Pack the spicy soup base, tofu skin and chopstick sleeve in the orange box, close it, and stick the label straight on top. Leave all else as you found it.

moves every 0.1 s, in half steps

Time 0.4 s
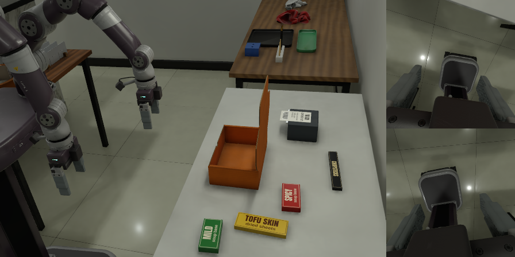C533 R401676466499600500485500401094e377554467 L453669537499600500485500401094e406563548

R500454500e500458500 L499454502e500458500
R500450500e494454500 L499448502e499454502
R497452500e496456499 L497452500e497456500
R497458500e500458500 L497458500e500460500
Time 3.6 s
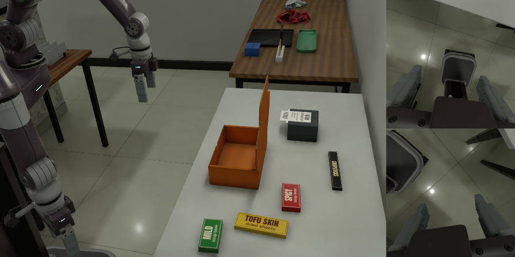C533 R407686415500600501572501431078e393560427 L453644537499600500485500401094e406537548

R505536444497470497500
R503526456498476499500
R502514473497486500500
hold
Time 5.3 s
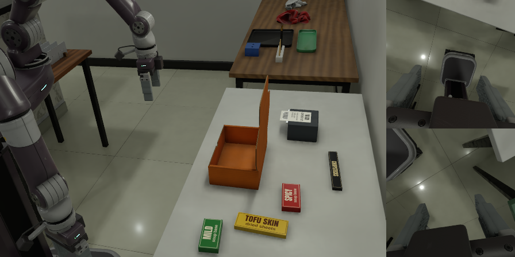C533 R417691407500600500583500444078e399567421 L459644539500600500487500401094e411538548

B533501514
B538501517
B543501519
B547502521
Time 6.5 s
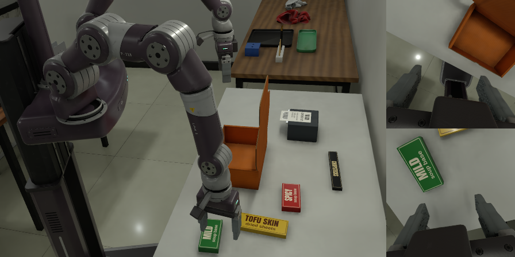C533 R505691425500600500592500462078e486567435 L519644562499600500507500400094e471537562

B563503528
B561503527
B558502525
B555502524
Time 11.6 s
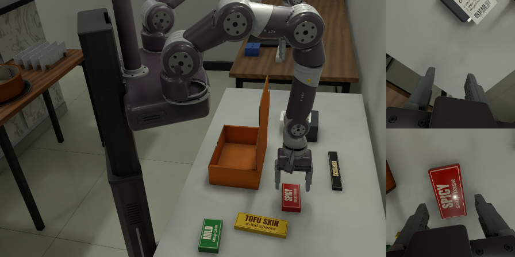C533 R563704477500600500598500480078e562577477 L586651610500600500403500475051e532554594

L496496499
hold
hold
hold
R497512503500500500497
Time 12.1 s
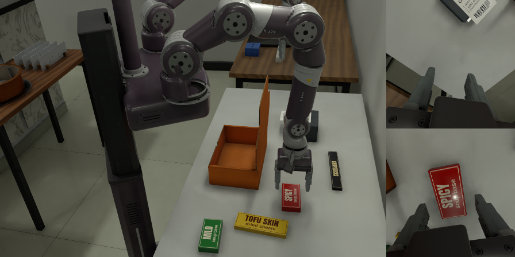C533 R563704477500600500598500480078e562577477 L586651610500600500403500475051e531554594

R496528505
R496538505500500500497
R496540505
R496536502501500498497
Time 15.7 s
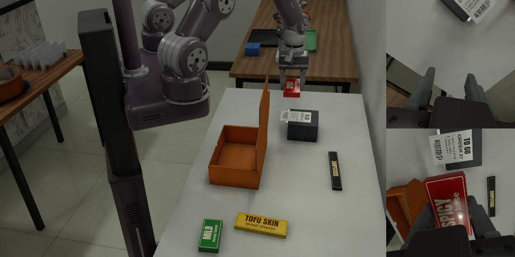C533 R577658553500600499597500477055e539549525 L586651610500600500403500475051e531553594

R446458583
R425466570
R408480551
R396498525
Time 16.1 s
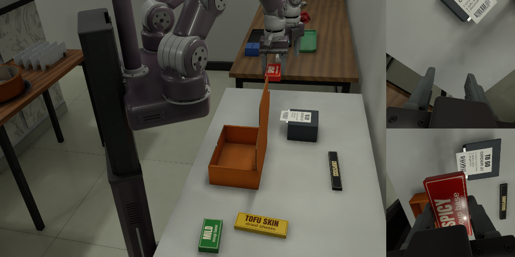C533 R561650571501600500597499477055e528545532 L586651610500600500403500475051e531553594

R396514499502502501500
R404532472
R413546451
R429558435
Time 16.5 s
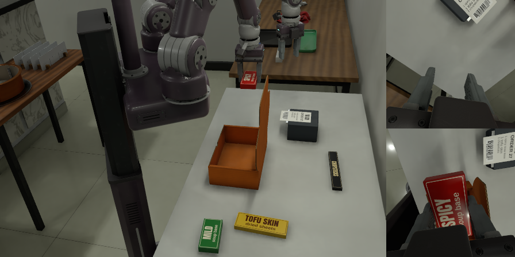C533 R540657567501600500597499476055e519542533 L585651610500600500403500475051e532554594

R445562425499502502500
R459564418
R467566415
R474568413
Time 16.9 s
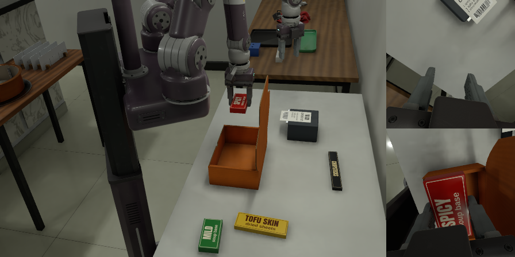C533 R531671550500600500597500475055e520547534 L586651610500600500403500475051e532554594

R481568414500502500500e539550512 Le500504500
R487564416
R491556427
R495542444
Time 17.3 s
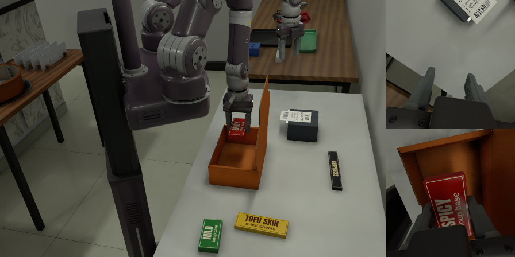C533 R528686532499600500597501474055e529559535 L586651610500600500403500475051e531554594

R497524463
R496508483
hold
R498498499
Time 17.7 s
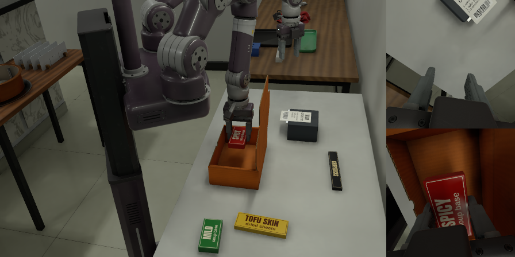C533 R527689528500600500597500474055e532563534 L586651610500600500403500475051e531554594

hold
R498504499
R498516496
R498530496
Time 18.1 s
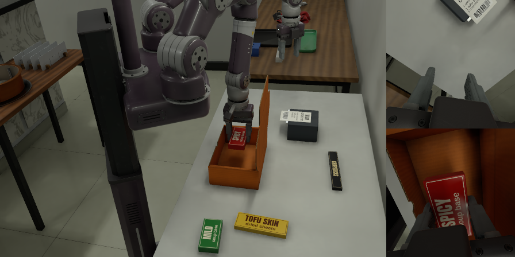C533 R527691527500600500597500474055e533565534 L586651610500600500403500475051e531554594

R498546496
R498558496
R500564497
R500560497
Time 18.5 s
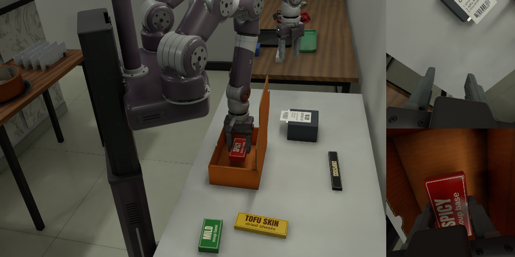C533 R527704527499600500597501474055e535578536 L586651610500600500403500475051e531554594

R497550497
R497538497
R498526499
R498518499501500498514
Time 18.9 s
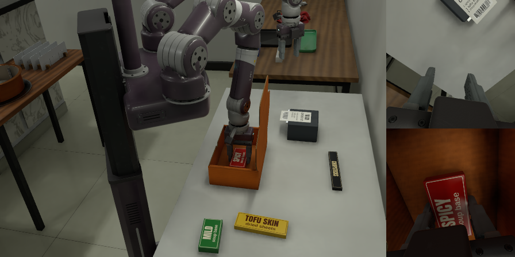C533 R527713527499600500597500474055e536588537 L586651610500600500403500475051e531554594

R498508499
hold
hold
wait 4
R500500497
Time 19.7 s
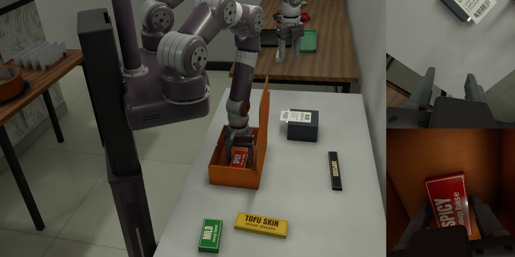C533 R527715527500600500597500474069e535589537 L586651610500600500403500475051e531554594

hold
hold
R500482497
R498460499
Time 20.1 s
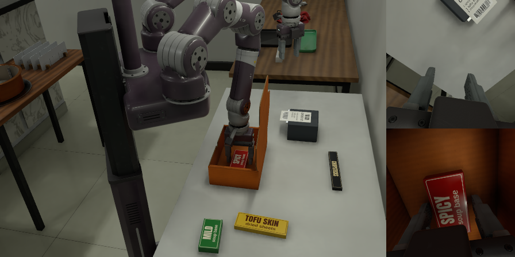C533 R528712527500600500597500474069e536588537 L586651610500600500403500475051e531554594

R498434509
R499416523500502500500
R499410541500508500500
R498414558499514502500
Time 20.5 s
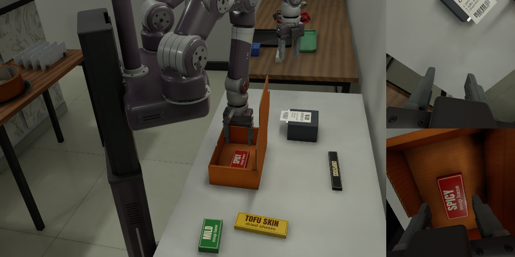C533 R528694533500600500595500470069e531570537 L586651610500600500403500475051e531554594

R501418571499516502500
R504420574500520500500
R508422577500522500500e463436495
R513424578500520500503e467448493
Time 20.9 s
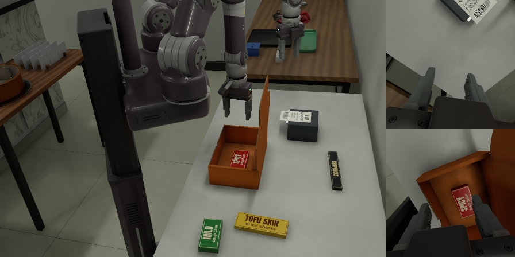C533 R529678550501600500590499456069e522554538 L586651610500600500403500475051e531554594

R519424576500520500500e476454491
R523426572502522501500e485462490
R534424565502522501500
R546422554500520500500
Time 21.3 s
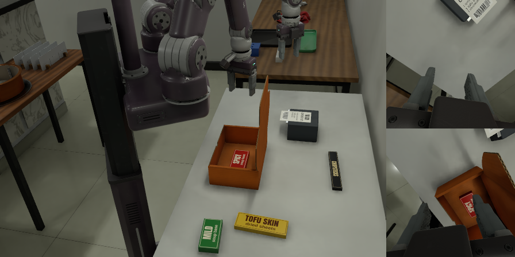C533 R536661565500600500582500442072e518544535 L585651610500600500403500475051e531554594

R561426533500520500500
R574432508500522500503
R582440480500522500500
R584450459500520500500
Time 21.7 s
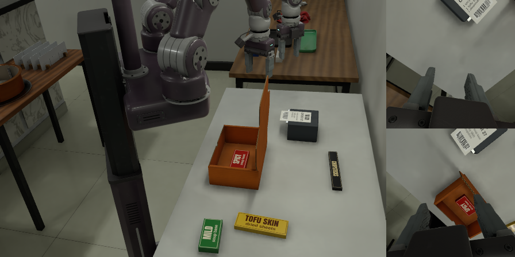C533 R553647566500600500571500430075e523539529 L586651610500600500403500475051e531554594

R580462442500520500500
R575472430500522500500
R570480420500522497500
R566488412498520499500
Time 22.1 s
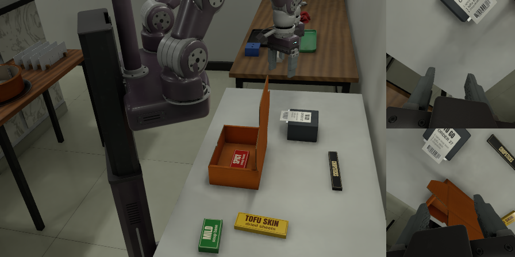C533 R569642550500600500559501419075e530536519 L586651610500600500403500475051e531554594

R556496406498520499503
R548502402498522499500
R538512399498522499500
R528520395498520499500
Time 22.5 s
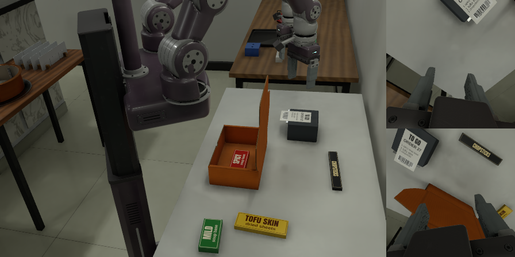C533 R579643530500600501545501410078e536535509 L586651610500600500403500475051e531554594

R513526394498520499500
R504532396498520499500
R490540397498522499500
R479546401498522499500
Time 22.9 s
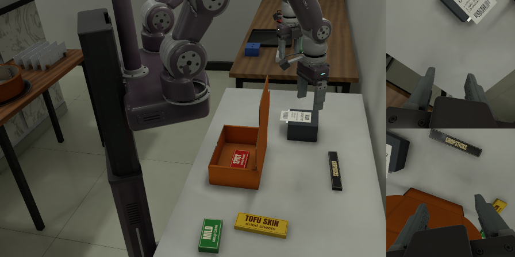C533 R580650508500600501530501404078e540536498 L586651610500600500403500475051e531554594

R468550405498520499500
R461552410498520499500
R454554415497522500500
R448558419497522500500
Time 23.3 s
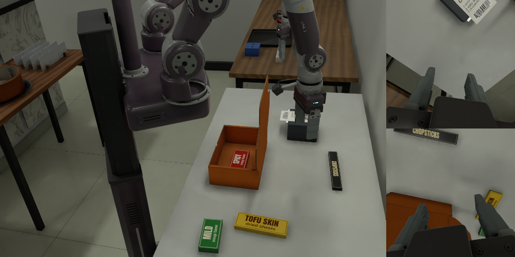C533 R572662489500600501514501401078e544540488 L586651610500600500403500475051e531554594

R444560424498520499500
R441560427498520499500
R438560427497522500500
R436562430497522500500
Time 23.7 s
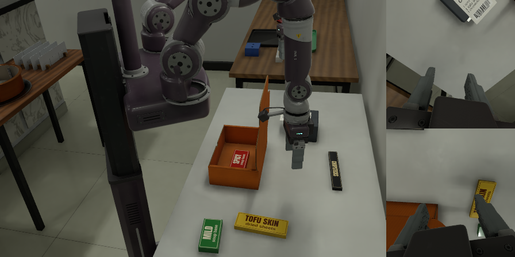C533 R560675473500600500497500400078e548548476 L586651610500600500403500475051e531554594

R435564435500520500500e517556433
R434564439500520500500e512560427
R432564441498522499500e506566424
R433566443497522500500e495570422 Le500502500
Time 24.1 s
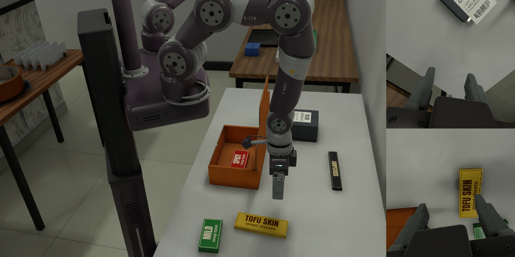C533 R546690459500600501481501402078e551561459 L586651610500600500403500475051e531554594

R436566449497520500500
R439564457498518499500
R456552471498514499500
R473538485497510500500
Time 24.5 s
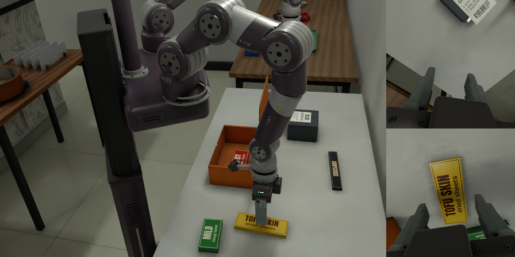C533 R536702451500600501469501405078e547575444 L586651610500600500403500475051e531554594

R485520496
hold
hold
hold
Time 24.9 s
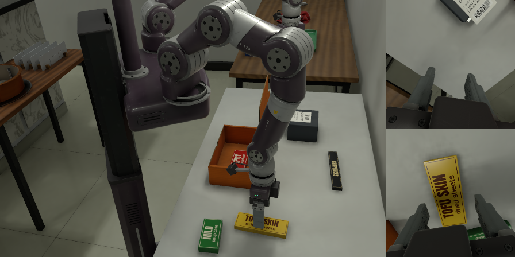C533 R535704451500600500468500405078e546578443 L586651610500600500403500475051e531554594

hold
hold
R497512503500500500497
R498526506
R498534506500500500497
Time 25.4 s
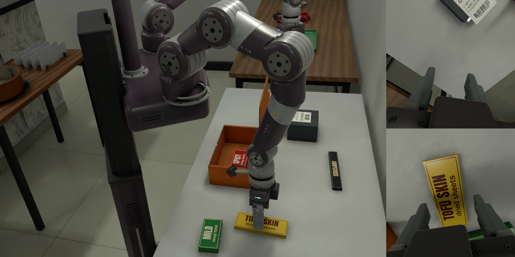C533 R535707451500600500468500405075e547582443 L586651610500600500403500475051e531554594

R496538505
R497536503500500500497
R499528502
R497514500501500498497
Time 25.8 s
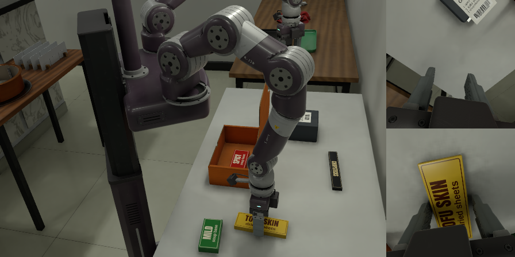C533 R535715452500600500468500405069e548590444 L586651610500600500403500475051e531554594

R497502500
R497498500498500499497
hold
R499498502500500500497
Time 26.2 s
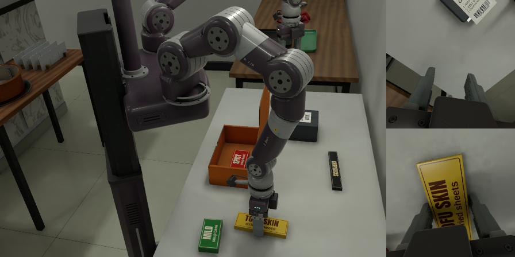C533 R535716452500600500468500405063e548590443 L586651610500600500403500475051e531554594

hold
R499498502500500500497
R497498500
R497496500500500500497
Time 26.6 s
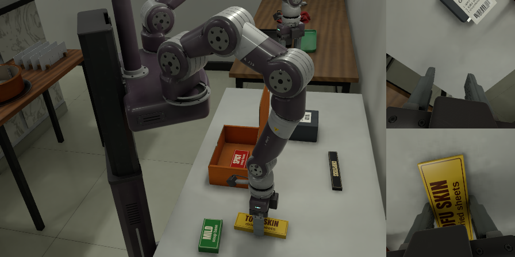C533 R535716452500600500468500405058e548590443 L586651610500600500403500475051e531554594

R500480500
R503460500
R510434498500494500500
R520412498500486500500
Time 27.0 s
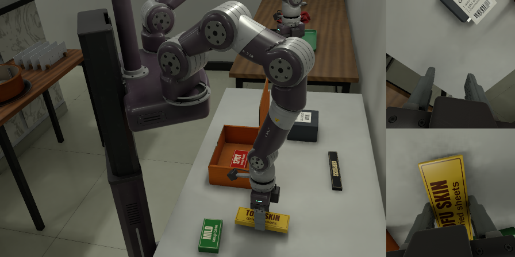C533 R536707451500600500470500405057e547582444 L586651610500600500403500475051e531554594

R530400499500482500500
R537398500500480500500
R541400503500478500500
R545400509500478500500
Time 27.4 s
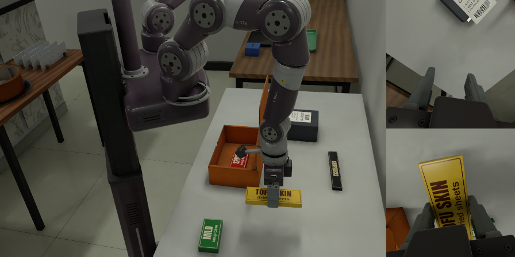C533 R544685451500600500484500401057e545558451 L586651610500600500403500475051e531554594

R544398516500478500500e483406546 Le500504500
R542400525502478501500e476412550
R540404533502478501500
R538404542500478500500
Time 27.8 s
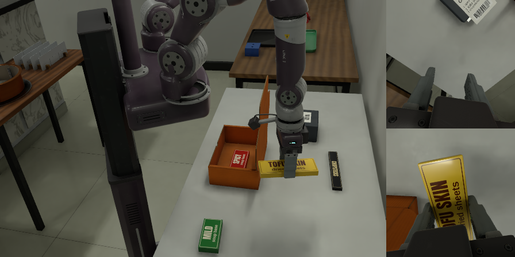C533 R552667455500600500499500400057e539539462 L586651610500600500403500475051e531554594

R532408555500478500500
R527414567503478500500
R520422579503478500500
R513430584502478501500
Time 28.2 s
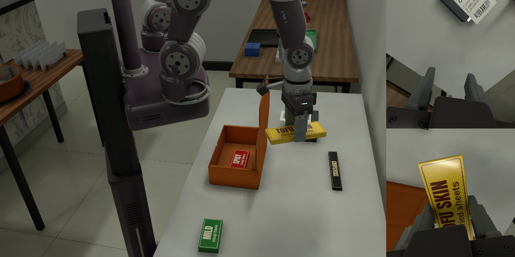C533 R560646470500600499517499401057e529526475 L586651610500600500403500475051e531554594

R507438592502480501500
R501444598503480500500
R498450602503478500500
R494456604503478500500
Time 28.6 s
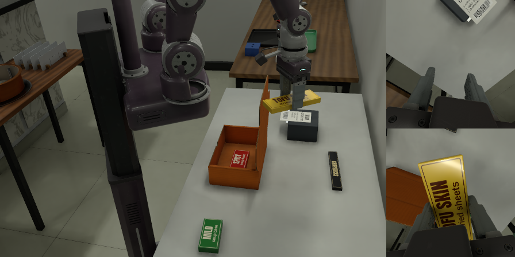C533 R560633490500600499532499405057e519520486 L586651610500600500403500475051e531554594

R491464604503478500500
R487468606502478501500
R482472608502478501500
R480478608503478500500
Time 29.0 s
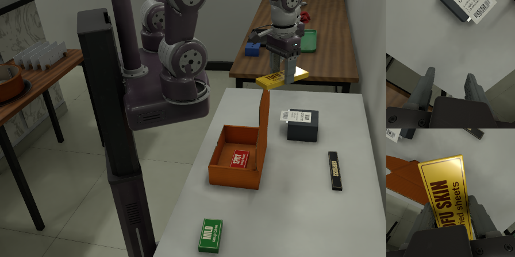C533 R558627513500600499547499412057e515518494 L586651610500600500403500475051e531554594

R477484609503478500500
R476490610503478503500
R471498609503478503500
R468504606503478500500
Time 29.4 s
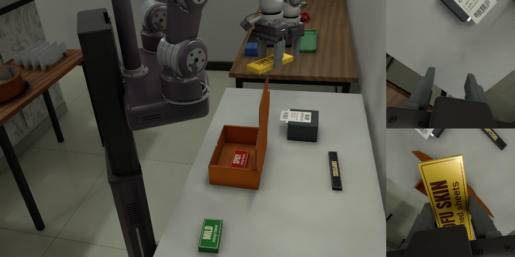C533 R553625536500600499561499421057e514520504 L586651610500600500403500475051e531554594

R464516603503478500500
R459530596502478501500
R454552576502478501500
R453572552503478500500
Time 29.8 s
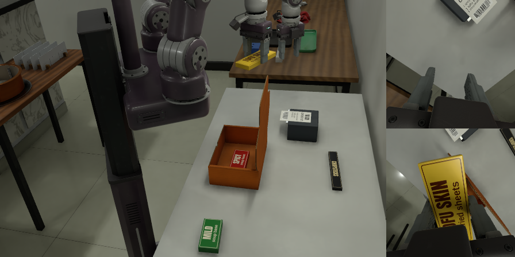C533 R546630555500600499571499430057e515526517 L586651610500600500403500475051e531554594

R455588520503478500500
R461596488503478500500
R467596465503478500500
R470594452503478500500
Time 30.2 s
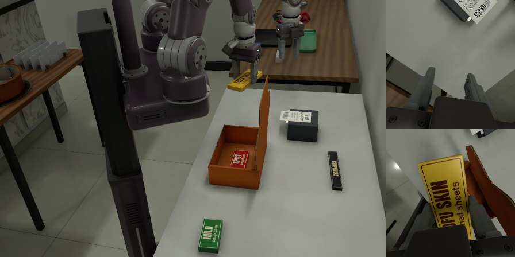C533 R536652556500600499583499444057e517535527 L586651610500600500403500475051e531554594

R472590443501480498500
R476588438500480500500
R479584435500478500500
R480582431500478500500
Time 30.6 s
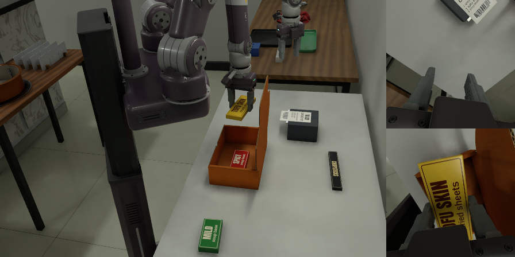C533 R531672543500600500591500459057e522546532 L586651610500600500403500475051e531554594

R481578429500480500500
R486570433501482498500
R490552447501486498500
R491532464498490499500
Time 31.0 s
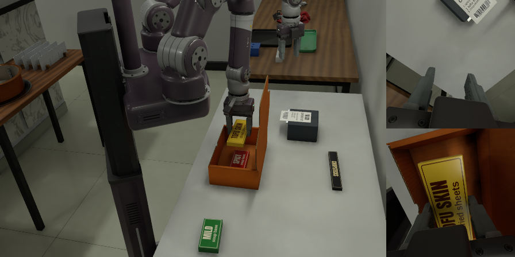C533 R528687530500600500596500471057e530560532 L586651610500600500403500475051e531554594

R494514482
hold
hold
hold
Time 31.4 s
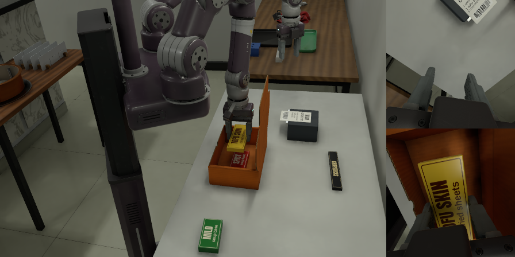C533 R527689528500600499596500474057e530563532 L586651610500600500403500475051e531554594

R500514497
R498532496
R500550494
R500562494
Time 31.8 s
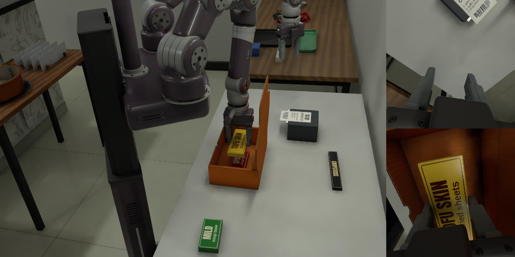C533 R528694527500600499596500473057e532570533 L586651610500600500403500475051e531554594

R498560496
R497550497
R498536499
R498524499501500498514
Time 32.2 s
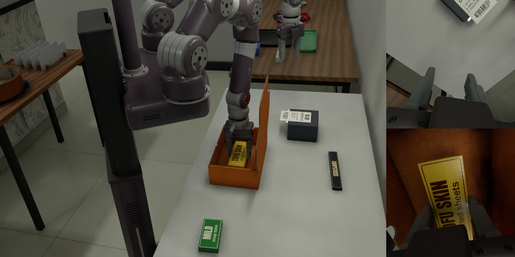C533 R528708527500600499596500473057e534582535 L586651610500600500403500475051e531554594

R498512499
hold
hold
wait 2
R498482499
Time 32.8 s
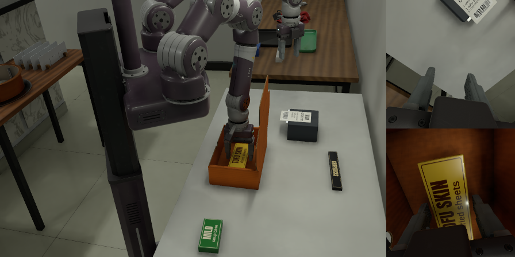C533 R528710527500600500596499473071e534584535 L586651610500600500403500475051e531554594

R500462500
R499436507
R499416517
R500410534
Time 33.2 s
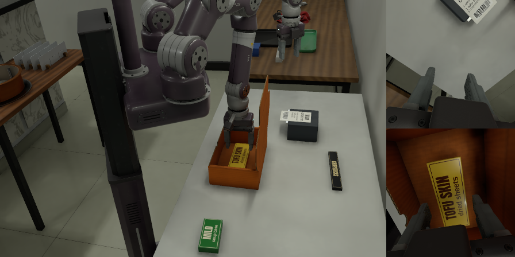C533 R528697529501600500596499473071e531570534 L586651610500600500403500475051e531554594

R500412550
R503414562500498503500
R505418569500498503497
R511422571
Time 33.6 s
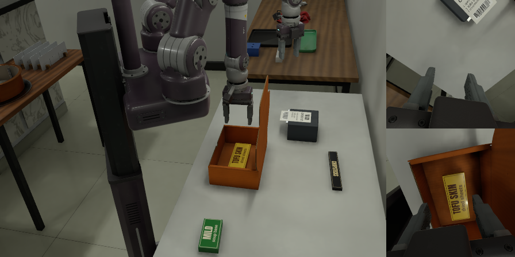C533 R528678542500600500597500474071e523552534 L585651610500600500403500475051e531554594

R514424574
R518428575500498500497
R522430576
R533430572502498501497
